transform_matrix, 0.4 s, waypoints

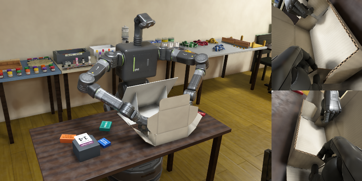R 487 -181 40, 1 16 -99, 35 92 16, 1, tips 20 34 107, 20 50 105, 6 49 69, -10 41 57, -22 41 52. L 545 36 38, 33 5 -94, -16 99 0, 0, tips 15 -35 107, 19 -49 108, 7 -45 59, -10 -43 56, -22 -41 51. Base. Camera 1576 -886 885, -80 45 -40, 48 88 3
right matrix: -0.938 0.347 0.013 0.487 0.345 0.925 0.161 -0.181 0.044 0.155 -0.987 0.040; gripper: 0.001; thumb: 0.020 0.034 0.107; index: 0.020 0.050 0.105; middle: 0.006 0.049 0.069; ring: -0.010 0.041 0.057; little: -0.022 0.041 0.052
left matrix: -0.932 -0.159 0.327 0.545 -0.151 0.987 0.049 0.036 -0.331 -0.003 -0.944 0.038; gripper: 0.000; thumb: 0.015 -0.035 0.107; index: 0.019 -0.049 0.108; middle: 0.007 -0.045 0.059; ring: -0.010 -0.043 0.056; little: -0.022 -0.041 0.051
base: 0.000 0.000 0.000

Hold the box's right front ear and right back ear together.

right matrix: -0.932 0.346 -0.111 0.494 0.317 0.923 0.217 -0.178 0.177 0.167 -0.970 0.024; thumb: 0.019 0.039 0.102; index: 0.020 0.047 0.103; middle: 0.006 0.047 0.066; ring: -0.010 0.042 0.056; little: -0.022 0.042 0.051
left matrix: -0.938 -0.158 0.307 0.541 -0.152 0.987 0.045 0.037 -0.311 -0.005 -0.951 0.029; thumb: 0.021 -0.057 0.093; index: 0.024 -0.031 0.092; middle: 0.006 -0.045 0.064; ring: -0.010 -0.043 0.055; little: -0.021 -0.041 0.051
